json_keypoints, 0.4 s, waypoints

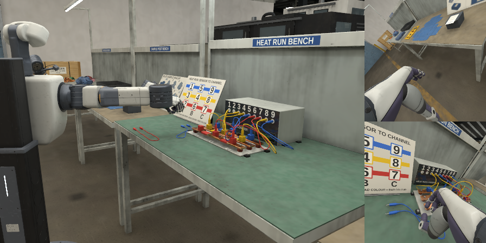R 390 -635 928, 32 -28 -91, -14 -96 25, 6, tips 17 32 107, 18 62 108, 6 43 74, -10 40 66, -22 39 59. L 582 128 1003, 0 0 -100, -100 0 0, 96, tips 15 12 123, 21 -106 124, 4 -106 125, -13 -107 122, -28 -104 102. Base. Camera -1149 -610 1252, 97 -3 -23, -3 -100 0
{"right": {"points": [351.9, -601.8, 1036.6, 391.9, -623.1, 924.8, 388.3, -647.6, 931.1], "thumb": [17.2, 32.2, 106.7], "index": [17.7, 62.3, 108.2], "middle": [6.2, 43.2, 74.2], "ring": [-10.1, 40.1, 66.1], "little": [-21.7, 39.2, 59.1]}, "left": {"points": [581.9, 127.9, 1123.4, 523.8, 127.9, 1003.5, 639.8, 127.9, 1003.4], "thumb": [15.1, 12.0, 123.1], "index": [21.1, -105.7, 124.2], "middle": [4.0, -106.2, 125.3], "ring": [-12.5, -106.9, 121.5], "little": [-28.1, -104.4, 102.2]}, "base": [0.0, 0.0, 0.000]}

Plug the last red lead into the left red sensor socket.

{"right": {"points": [373.2, -485.2, 1014.0, 403.2, -473.4, 897.6, 410.4, -497.9, 899.8], "thumb": [17.7, 31.6, 106.6], "index": [17.3, 62.9, 108.0], "middle": [6.3, 43.4, 74.3], "ring": [-10.2, 39.8, 66.6], "little": [-21.1, 39.5, 58.4]}, "left": {"points": [582.0, 127.9, 1123.0, 524.0, 127.8, 1003.0, 640.0, 127.9, 1003.0]}}
